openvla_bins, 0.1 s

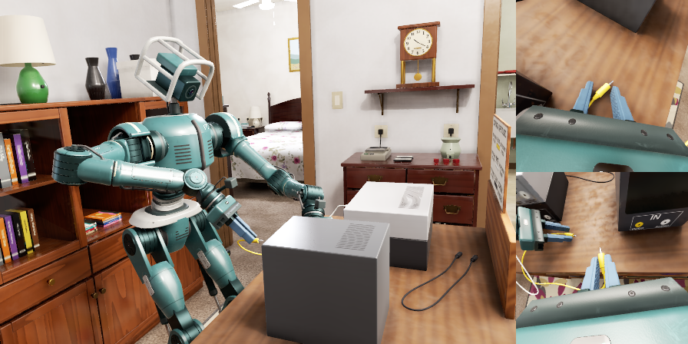R -20 171 1052, 72 69 -5, -26 20 -94, 11. L 168 247 1141, 0 84 -55, -99 6 9, 33. Base. Camera 494, -6 -98 -20

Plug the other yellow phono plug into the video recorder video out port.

128 128 128 128 128 128 0 128 128 128 128 128 128 0 128 128 128
